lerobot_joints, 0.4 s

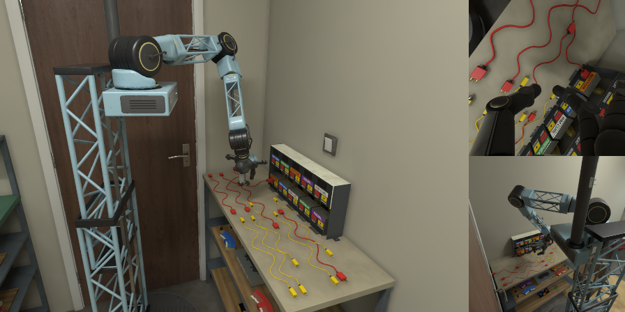R joints -53 82 -31 125 -36 -64 32, 510 226 138, 25 40 -88, 56 68 47, 21, tips 0 -23 176, 30 125 157, 0 21 178, -30 125 156. Torso joints 959. Base. Camera 285 -1076 737, 11 94 -34, 99 -11 2
{"j1.pos": -52.7, "j2.pos": 81.8, "j3.pos": -31.4, "j4.pos": 125.1, "j5.pos": -35.8, "j6.pos": -63.8, "j7.pos": 31.9, "grip.pos": 14, "thumb_x.pos": 0.0, "thumb_y.pos": -23.2, "thumb_z.pos": 175.5, "index_x.pos": 30.3, "index_y.pos": 124.6, "index_z.pos": 157.0, "middle_x.pos": 0.0, "middle_y.pos": 21.2, "middle_z.pos": 177.9, "ring_x.pos": -30.3, "ring_y.pos": 125.2, "ring_z.pos": 156.4, "t1.pos": 959.5, "forward.pos": 0.0, "left.pos": 0.0, "turn_left.pos": 0.0}

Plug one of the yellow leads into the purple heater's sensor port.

{"j1.pos": -54.0, "j2.pos": 84.5, "j3.pos": -36.0, "j4.pos": 124.6, "j5.pos": -40.0, "j6.pos": -68.0, "j7.pos": 22.6, "grip.pos": 13, "thumb_x.pos": 0.0, "thumb_y.pos": -23.7, "thumb_z.pos": 175.7, "index_x.pos": 30.3, "index_y.pos": 125.1, "index_z.pos": 157.0, "middle_x.pos": 0.0, "middle_y.pos": 20.8, "middle_z.pos": 178.0, "ring_x.pos": -30.3, "ring_y.pos": 124.6, "ring_z.pos": 156.7, "t1.pos": 958.5, "forward.pos": 0.2, "left.pos": 0.0, "turn_left.pos": 0.0}
